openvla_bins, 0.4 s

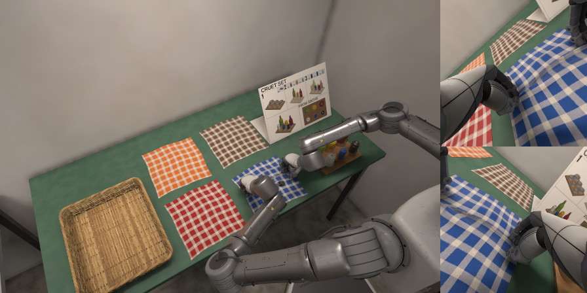R 318 128 1366, 3 66 75, -46 -66 60, 19, tips 16 35 134, 25 73 136, 7 68 135, -11 66 132. L 139 211 1305, 4 66 75, 46 65 -60, 0, tips 19 -49 130, 24 -63 134, 7 -64 133, -11 -65 132. Base. Camera 1165, -1 -63 -78

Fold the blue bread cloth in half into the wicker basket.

129 130 127 128 128 128 35 129 131 128 128 129 128 128 125 128 128 124 128 129 131 127 128 128 128 0 129 123 125 127 133 126 128 131 127 128 130 128 128 128 128
